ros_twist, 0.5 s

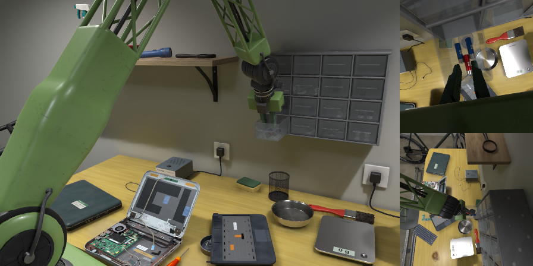R 909 -72 351, 43 4 -90, 9 -100 0, 22. Base. Camera -112 -528 667, 76 58 -29, 59 -81 -4

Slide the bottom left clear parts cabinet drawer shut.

twist: {linear: {x: -0.025, y: -0.001, z: 0.066}, angular: {x: 0.03, y: -0.24, z: 0.00}}
gripper: {position: 0.022}
cmd_vel: {linear: {x: 0.000, y: 0.000}, angular: {z: 0.000}}
